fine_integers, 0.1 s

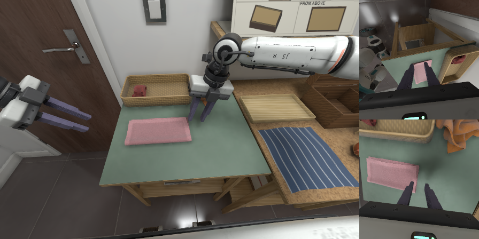R 482 -102 876, 1 20 -98, -1 -98 -20, 38. L 454 283 921, 16 -50 -85, 99 4 16, 35. Base. Head -5 50. Camera 147 -7 1272, 64 -6 -77, -9 -100 0
48204,-10220,87595,-29358,111,-93,3820,45415,28326,92078,18578,18567,-3366,3465,0,0,0,-882,8736

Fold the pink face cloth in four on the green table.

48258,-8446,85407,-29967,249,-31,4620,45419,28328,92064,18582,18572,-3364,3465,1,3,-2,-878,8734
